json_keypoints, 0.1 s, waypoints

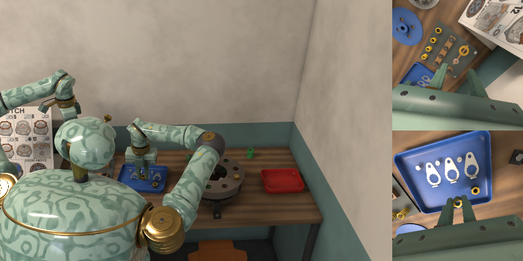R 495 -15 57, 0 0 -100, 21 -98 0, 18. L 502 268 200, 1 0 -100, 73 68 0, 44. Base. Camera -512 -495 991, 81 22 -55, 27 -96 2
{"right": {"points": [495.0, -15.8, 177.4, 491.3, 3.3, 57.5, 499.4, -34.0, 57.4]}, "left": {"points": [501.2, 268.5, 320.0, 525.4, 290.1, 200.1, 478.5, 246.8, 199.8]}, "base": [0.0, 0.0, 0.000]}

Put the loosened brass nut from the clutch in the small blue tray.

{"right": {"points": [494.9, -14.3, 164.4, 492.7, -4.4, 44.4, 497.2, -24.0, 44.4]}, "left": {"points": [501.4, 267.7, 319.9, 525.3, 290.0, 200.1, 478.5, 246.7, 199.7]}, "base": [0.0, -0.2, 0.000]}
